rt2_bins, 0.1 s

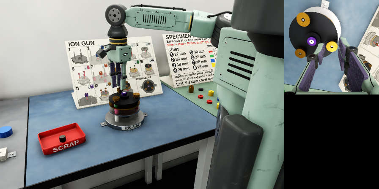R 711 127 137, 0 0 -100, 93 36 0, 29. Base. Camera -15 299 418, 86 -31 -40, -34 -94 1

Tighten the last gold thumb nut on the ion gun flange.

0 128 128 129 128 128 170 192 128 128 128
